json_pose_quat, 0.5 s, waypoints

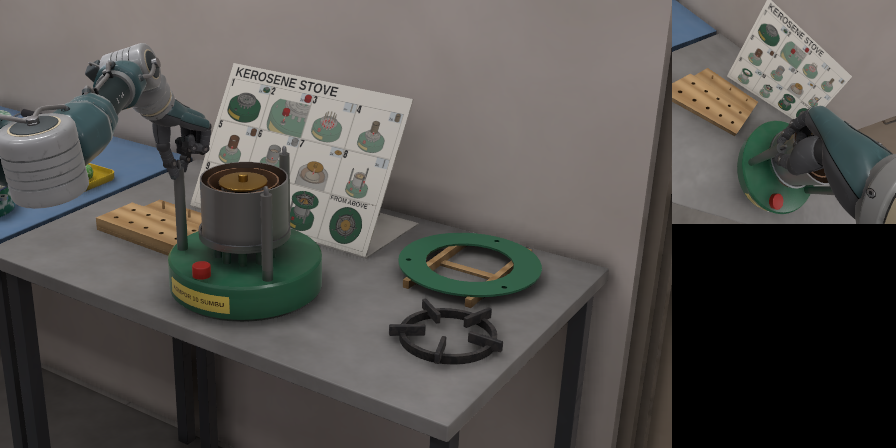R 442 -347 214, 3 4 -100, 100 -2 3, 4, tips 11 33 125, 19 59 125, 7 44 70, -10 42 61, -22 40 56. Base. Camera -745 -1508 840, 75 53 -40, 58 -81 1
{"arm": {"position": [0.442, -0.347, 0.214], "rotation": [0.002, -0.714, -0.700, -0.024], "gripper": 0.004, "thumb": [0.011, 0.033, 0.125], "index": [0.019, 0.059, 0.125], "middle": [0.007, 0.044, 0.070], "ring": [-0.010, 0.042, 0.061], "little": [-0.022, 0.040, 0.056]}, "base": [0.000, 0.000, 0.000]}

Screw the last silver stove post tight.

{"arm": {"position": [0.443, -0.347, 0.214], "gripper": 0.011, "thumb": [0.016, 0.028, 0.125], "index": [0.015, 0.065, 0.126], "middle": [0.007, 0.044, 0.069], "ring": [-0.010, 0.042, 0.062], "little": [-0.021, 0.040, 0.055]}}
